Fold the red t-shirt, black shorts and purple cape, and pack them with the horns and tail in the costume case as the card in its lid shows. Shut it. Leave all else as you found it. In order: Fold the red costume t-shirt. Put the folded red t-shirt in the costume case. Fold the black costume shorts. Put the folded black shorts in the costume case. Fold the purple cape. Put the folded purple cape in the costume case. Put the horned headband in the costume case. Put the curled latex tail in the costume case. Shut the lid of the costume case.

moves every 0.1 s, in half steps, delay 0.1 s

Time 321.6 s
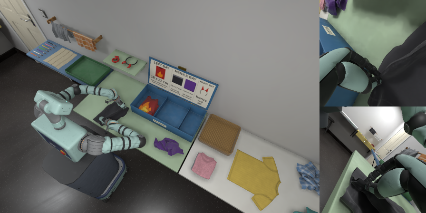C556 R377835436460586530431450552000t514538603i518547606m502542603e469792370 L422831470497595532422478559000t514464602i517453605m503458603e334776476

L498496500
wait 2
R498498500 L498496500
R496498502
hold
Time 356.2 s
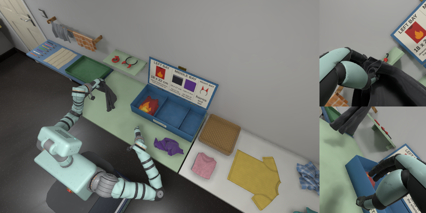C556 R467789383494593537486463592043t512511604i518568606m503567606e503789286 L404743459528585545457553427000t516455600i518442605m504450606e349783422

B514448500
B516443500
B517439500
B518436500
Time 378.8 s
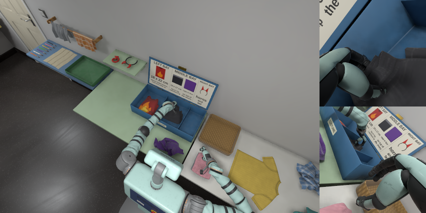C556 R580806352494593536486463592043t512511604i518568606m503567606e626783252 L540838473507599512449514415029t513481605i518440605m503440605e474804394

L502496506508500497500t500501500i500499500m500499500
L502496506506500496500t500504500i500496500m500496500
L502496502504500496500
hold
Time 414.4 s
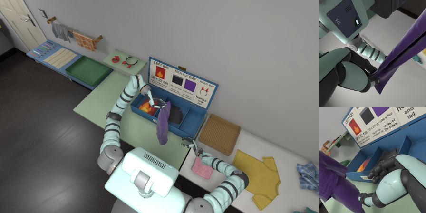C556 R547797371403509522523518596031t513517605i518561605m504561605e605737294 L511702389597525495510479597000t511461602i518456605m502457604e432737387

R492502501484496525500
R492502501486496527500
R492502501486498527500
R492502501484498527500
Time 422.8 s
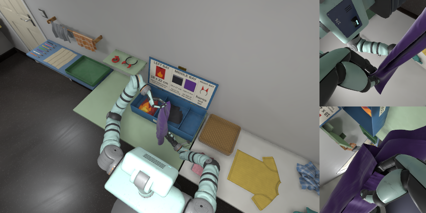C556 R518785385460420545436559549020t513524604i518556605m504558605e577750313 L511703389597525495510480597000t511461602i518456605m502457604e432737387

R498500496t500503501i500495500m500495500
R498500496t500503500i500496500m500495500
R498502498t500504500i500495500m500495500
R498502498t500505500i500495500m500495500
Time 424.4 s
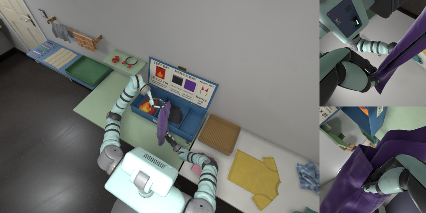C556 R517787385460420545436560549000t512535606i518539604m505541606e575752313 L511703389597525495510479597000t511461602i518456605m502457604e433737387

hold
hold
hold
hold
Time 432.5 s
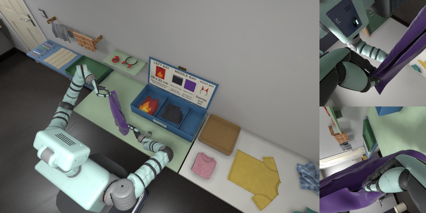C556 R448782396428437528470565570000t512537605i518540605m503537605e511739329 L432702409597525495511479597000t511461602i518456605m502457604e352737408

hold
hold
hold
hold
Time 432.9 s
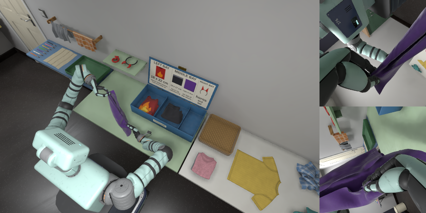C556 R447782397427437528470565570000t512537605i518540605m503537605e511739329 L430703410597525495510479597000t511461602i518456605m502457604e352737408

hold
hold
hold
hold
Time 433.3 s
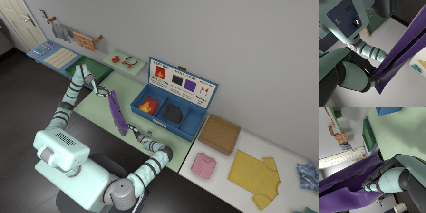C556 R448782397428437528470565570000t512537605i518540605m503537605e511739329 L431703410597525495511479597000t511461602i518456605m502457604e352737408

hold
hold
hold
hold
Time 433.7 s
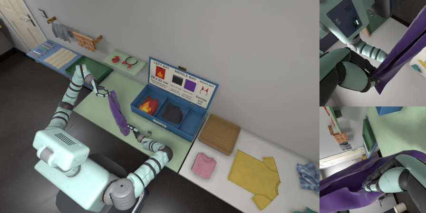C556 R447782397428437528470565570000t512537605i518540605m503537605e511739329 L431703410597525495511479597000t511461602i518456605m502457604e352737408

hold
hold
hold
hold
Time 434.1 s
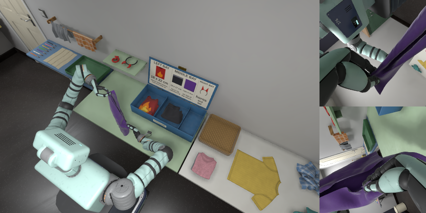C556 R448782397428437528470565570000t512537605i518540605m503537605e511739329 L431703410597525495511479597000t511461602i518456605m502457604e352737408

hold
hold
hold
hold
hold
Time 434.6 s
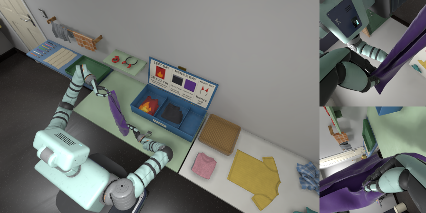C556 R448782397428437528470565570000t512537605i518540605m503537605e511739329 L431703410597525495511479597000t511461602i518456605m502457604e352737408

hold
hold
hold
hold
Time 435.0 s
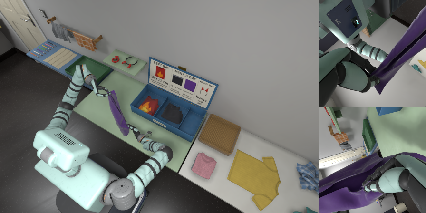C556 R448782397428437528470565570000t512537605i518540605m503537605e511739329 L431703410597525495511479597000t511461602i518456605m502457604e352737408

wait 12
R506492494502500496500 L500496498500494502500
R515488493505500490500 L502496500500486502500
R523484492507500484500 L506496502500478504500
R527480490509500481500 L508498505499472508500
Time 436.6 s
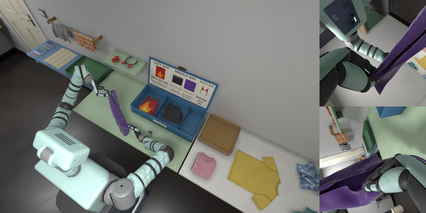C556 R450780396424440526474565572000t512538605i518540605m503537605e513737328 L431702410597526502504480598000t511461602i518456605m502457604e351737408

R531478490510502479500 L508498505497470508500
R531478492510502479500 L506496504497470508500
R531478492510500479500 L506496504497470508500
R531476492508500479500 L506496504495472508500
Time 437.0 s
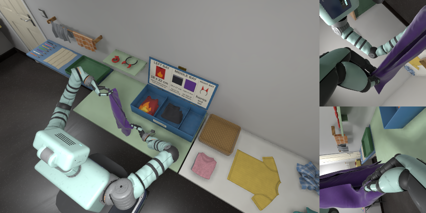C556 R456777395416451523485563576000t512538605i518540605m503537605e518729326 L432703413592532523482481597000t511461602i518456605m502457604e348737407

R529478492507500481500 L506496506495472508500
R529478492507500481500 L508496507495470508500
R529478492507500481500 L508496505493470508500
R531478492505500480500 L508498505491472509500
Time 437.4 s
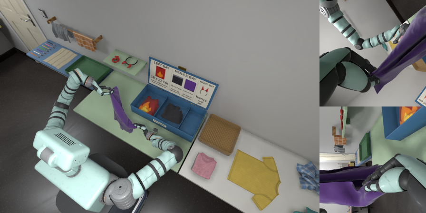C556 R462773393409464522495560580000t512538605i518540605m503537605e523721323 L434703416582539541462483591000t511461602i518456605m502457604e346734408

R529476494505500480500 L508498505491472509500
R529476494505500482500 L506496504491472507500
R527478494505500482500 L506496506492472505500
R529478494505500482500 L506498506489472507500
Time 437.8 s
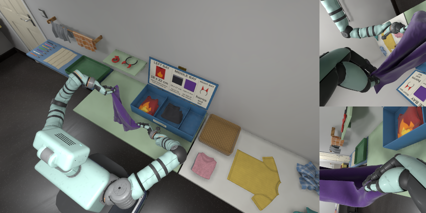C556 R469769392405476521504557582000t512538605i518540605m503537605e526713319 L435703418569547555444487582000t510461602i518456605m502457604e344729408

R529476494505498482500 L506498504487472507500
R528476496507498482500 L506498506488472505500e508480505
R528478496507500484500 L506498506488472505500
R526476496507500484500 L508498507486474505500
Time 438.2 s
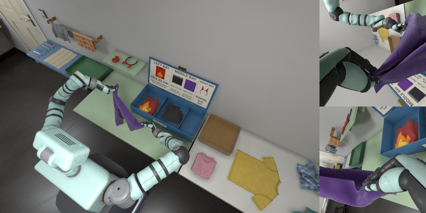C556 R475765392403488519511552585000t512538605i518540605m503537605e528706316 L436704420554556563428491569000t510461602i518456605m502457604e344724409

R526476496507500482500 L506500506484474505500
R528476496507500482500 L506500506484474503500
R528476496507502484500e507482481 L506500506484474503500
R526478498507502484500e507486481 L505500508482474503500
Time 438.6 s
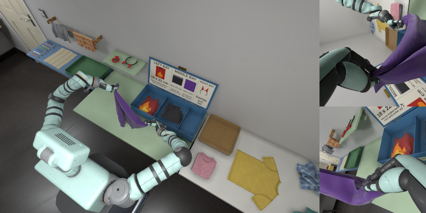C556 R482760392402501520518545587000t512538605i518540605m503537605e530699311 L437705423536567565415496552000t510461602i518457605m502457604e346717411

R526478498505500484500e503480486 L505500508482476501500
R524476500505500484500 L506500506484478501500
R514486499505500490500 L502500502490486499500
L498498500498494500500
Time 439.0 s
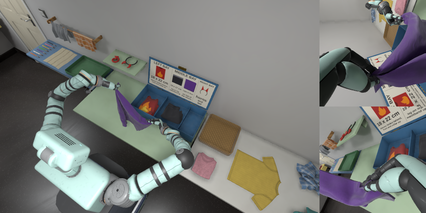C556 R487757392403510520523540589000t512538605i518540605m503537605e530695309 L438706425526574562408501539000t510461602i518457605m502456604e347714411

R498496498
hold
hold
hold
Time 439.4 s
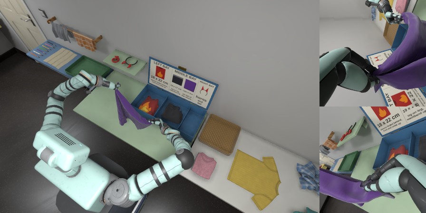C556 R487756392403510520523540589000t512538605i518540605m503537605e530695308 L438706425525574562407501537000t510461602i518457605m502457604e347713411

R498498498
R496498498
hold
hold
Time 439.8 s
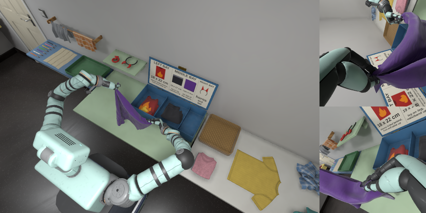C556 R487757392403510520523540589000t512538605i518540605m503537605e530695308 L438706425526574562407501537000t510461602i518457605m502457604e347713411

hold
hold
R510488499503500492500 L502500502492490499500
R522478500505500484500 L506502506484478499500
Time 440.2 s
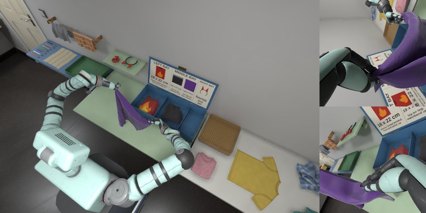C556 R488756392403512521524538589000t512538605i518540605m503537605e530694308 L438706425524576561406502534000t510461602i518457605m502457604e347713411

R526476500505500482500 L507502509482474499500
R524476500507500482500 L507502509482476499500
R524476500507500482500e503490486 L507502509484476499500
R524476502505500482500e503490484 L507506511484474499500
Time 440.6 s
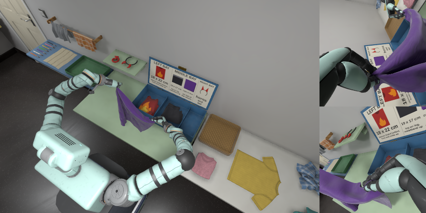C556 R494752392405524521528530591000t512538605i518540605m503537605e530689305 L440708428513583553401506515000t510461602i518457605m502457604e350710412

R524476504505500482500e499486492 L507508511482474497500
R524476504507500482500e496484496 L505506510482474495500
R522476504507500482500 L505508512482476495500
R522474504507500482500 L507510513482476495500
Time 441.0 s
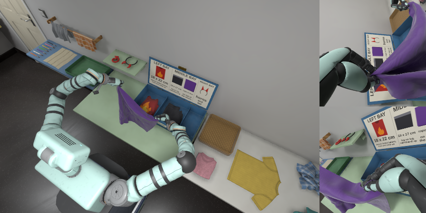C556 R499748394409534523532523592000t512538605i519540605m503538605e530687303 L441710430507589545400509497000t510461602i518457605m502457604e352708412

R524476506507502482500 L507512513484476493500
R522476506507502482500 L505514512484474493500
R520478503505500482500 L505514510484474493500
R520478503505500482500 L505514510485476491500
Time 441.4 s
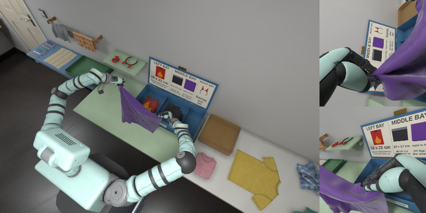C556 R505743395414544526535514593000t512538605i518540605m503537605e530683301 L443714433503594533404512476000t510461602i518457605m502457604e354708412

R520480503507500482500 L505516510485476491500
R518480503507500482500 L505518510484476493500
R516484501505500482500 L505520510486474493500
R516484499505500482500 L503522510487474491500
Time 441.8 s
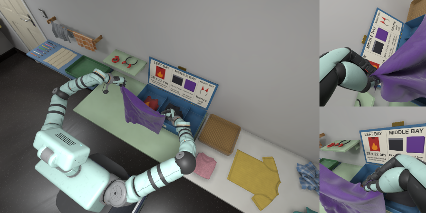C556 R510740397421554528536505593000t512538605i518540605m503537605e529680300 L445718436504597522411514457000t510461602i518457605m502456604e355709412

R516484499505500484500 L503524508487474491500
R514486501505500484500 L503528508486474493500
R514488501507500484500 L503532508487474491500
R514488499507500484500 L503534508487474491500
